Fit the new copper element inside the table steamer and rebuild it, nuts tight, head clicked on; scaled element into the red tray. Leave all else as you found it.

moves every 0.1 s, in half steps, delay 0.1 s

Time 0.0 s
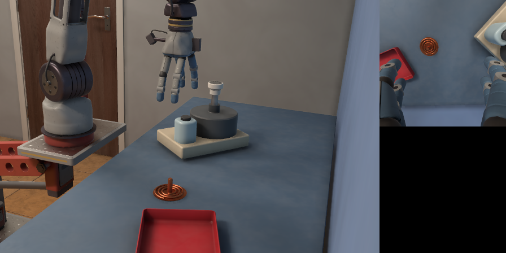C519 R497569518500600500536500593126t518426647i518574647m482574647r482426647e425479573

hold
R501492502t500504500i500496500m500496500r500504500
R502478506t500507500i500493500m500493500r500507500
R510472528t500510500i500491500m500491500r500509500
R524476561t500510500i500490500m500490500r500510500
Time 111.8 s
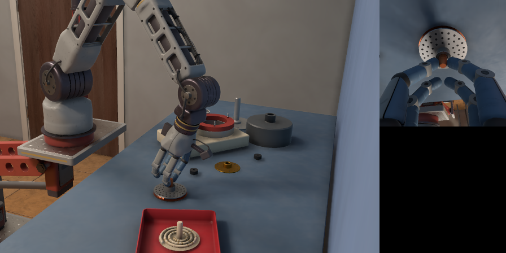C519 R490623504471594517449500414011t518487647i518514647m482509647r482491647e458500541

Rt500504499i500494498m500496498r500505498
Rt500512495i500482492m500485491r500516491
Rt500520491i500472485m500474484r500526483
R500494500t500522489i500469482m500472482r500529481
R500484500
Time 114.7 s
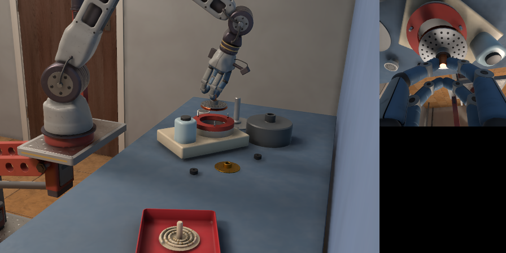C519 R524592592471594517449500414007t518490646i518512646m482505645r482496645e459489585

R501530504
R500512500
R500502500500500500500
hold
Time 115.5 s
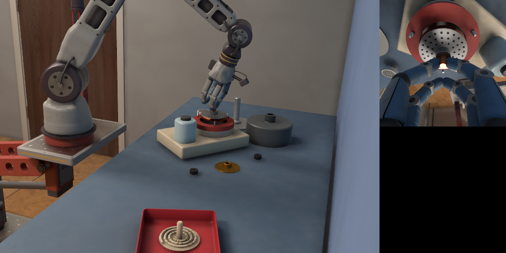C519 R524600594471594517449500414007t518490646i518512646m482505645r482496645e462491585

R500524500
R500524500
R500526500
R500526500
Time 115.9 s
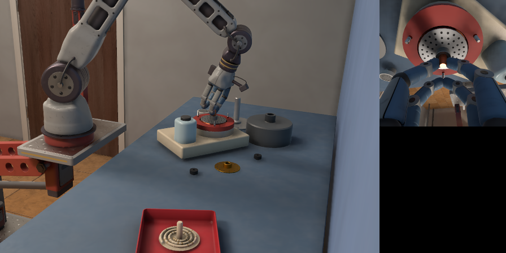C519 R524605594470594517449500414007t518490646i518512646m482505645r482496645e464493585

R500524500
R500524500
R500522500
R500520500
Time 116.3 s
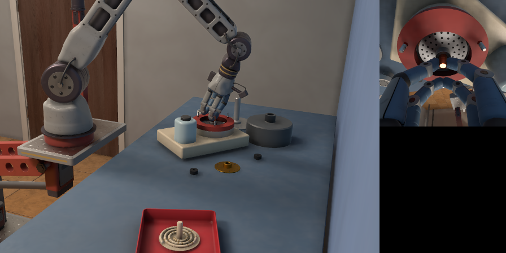C519 R524611594470594517449500414007t518490646i518512646m482505645r482496645e467494585

hold
R500504500
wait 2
Rt500516492i500477489m500478488r500522488
Rt500506498i500492497m500492497r500508497
Rt500499500i500500501m500500501r500499500
Ri500501500m500501500
Rt500499500r500500499
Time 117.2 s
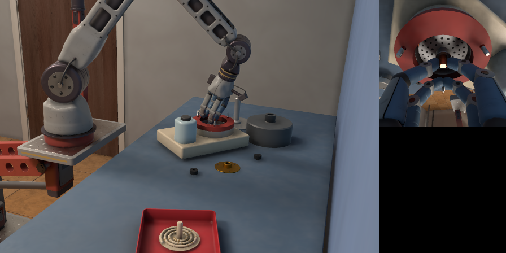C519 R524612594471594517449500414009t518489646i518513646m482506646r482494646e468495585

Ri500500499m500501499r500500499
Rt500497499i500502499m500502499r500498499
Rt500493500i500507500m500509500r500492500
Rt500489500i500511500m500513501r500486501
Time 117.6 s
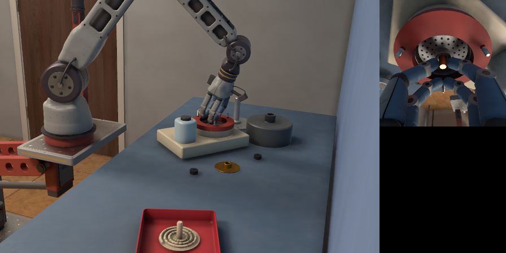C519 R524613594471594517449500414012t518487646i518515646m482508645r482493645e468495585

Rt500490500i500510500m500514501r500485501
Rt500495501i500505501
hold
R500498500
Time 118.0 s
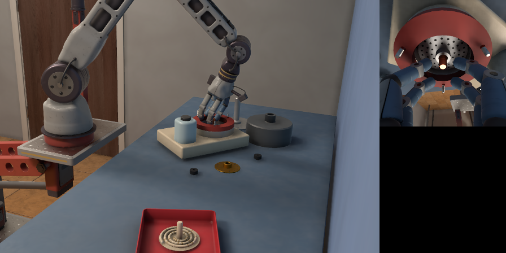C519 R524613594471594517449500414034t518475646i518525646m482522646r482478646e468495585

R500488500i500499500
R500472497
R502448490
R505434475
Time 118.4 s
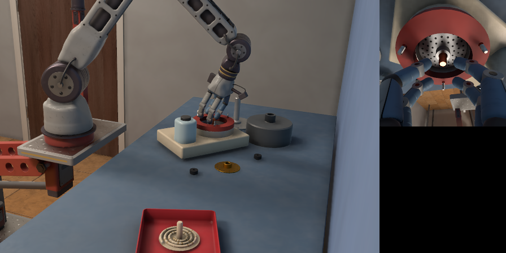C519 R524610594471594517449500414033t518476647i518525647m482524646r482476646e467494585

R510452443
R516484412
R517508395
R518514392
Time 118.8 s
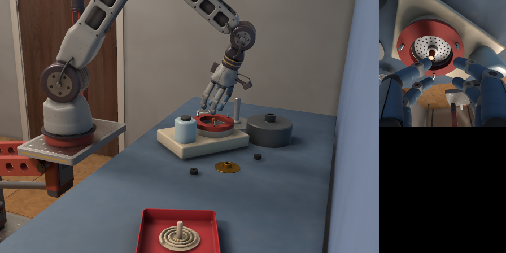C519 R526601583471594517449500414033t518476647i518525647m482524646r482476646e464493581

R518516392
R517520395
R517530401
R515544408
